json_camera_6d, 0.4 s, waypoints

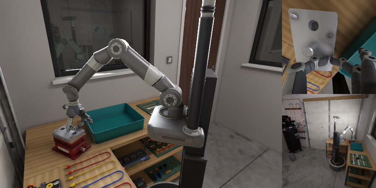R -430 229 1095, 0 94 35, 45 -31 84, 5, tips 0 -16 159, 30 99 175, 0 13 161, -30 99 175. Base. Camera 753, 0 -94 -35
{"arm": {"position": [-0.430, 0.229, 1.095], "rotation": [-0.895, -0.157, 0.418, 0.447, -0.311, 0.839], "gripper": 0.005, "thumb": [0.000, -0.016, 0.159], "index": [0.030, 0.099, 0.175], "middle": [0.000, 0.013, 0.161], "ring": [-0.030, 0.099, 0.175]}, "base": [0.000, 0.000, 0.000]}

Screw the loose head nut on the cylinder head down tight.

{"arm": {"position": [-0.430, 0.229, 1.095], "rotation": [-0.765, -0.228, 0.603, 0.644, -0.269, 0.716], "gripper": 0.000, "thumb": [0.000, 0.008, 0.141], "index": [0.030, 0.099, 0.175], "middle": [0.000, -0.023, 0.131], "ring": [-0.030, 0.098, 0.175]}, "base": [0.000, 0.000, 0.000]}
